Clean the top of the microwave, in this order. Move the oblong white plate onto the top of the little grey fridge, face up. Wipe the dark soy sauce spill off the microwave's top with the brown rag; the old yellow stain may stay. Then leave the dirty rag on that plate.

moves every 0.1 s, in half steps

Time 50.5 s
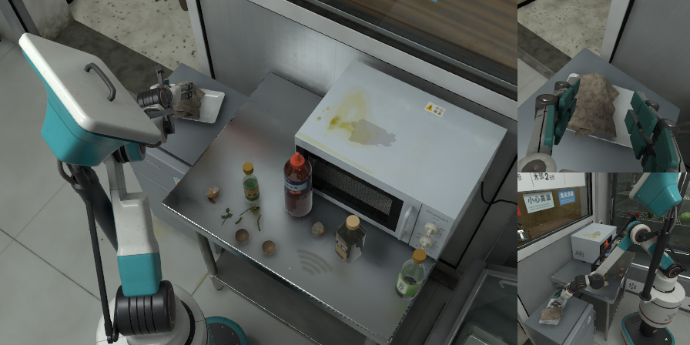C560 R405916572513568572599500483070e402797442

hold
hold
R498496498
hold
hold
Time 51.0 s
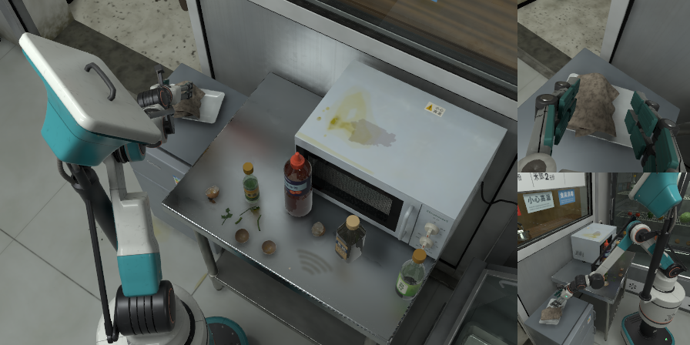C560 R405916572513568572598500483070e402797442

R496496498
hold
R498496498
hold
hold
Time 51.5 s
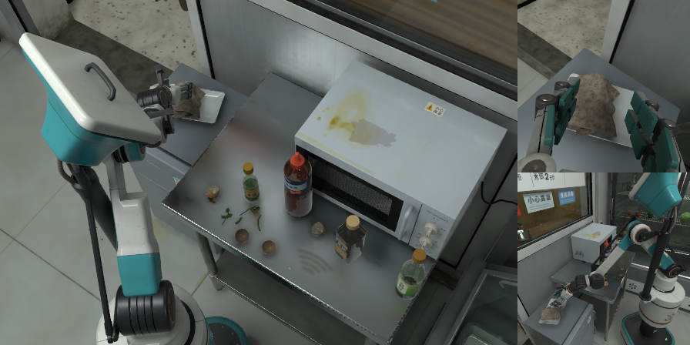C560 R405916572513568572598500483070e402797442

hold
hold
hold
hold
hold
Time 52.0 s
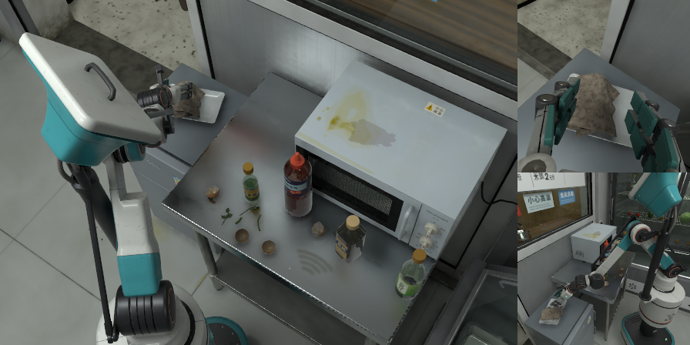C560 R405916572513568572598500483070e402797442

hold
hold
hold
hold
hold
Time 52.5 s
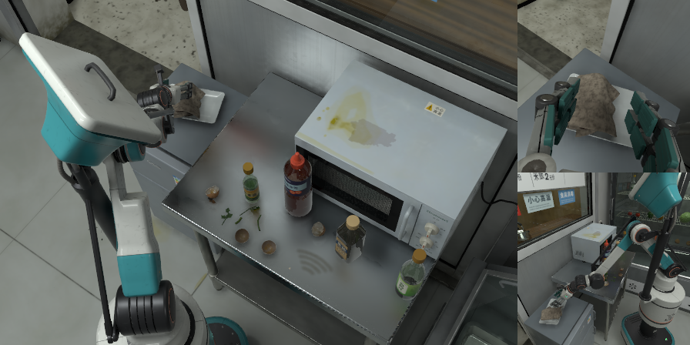C560 R405916572513568572598500483070e402797442

hold
hold
hold
hold
hold
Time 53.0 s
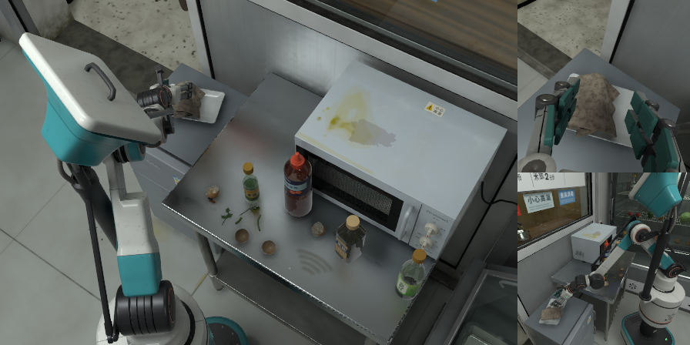C560 R405916572513568572598500483070e402797442

done
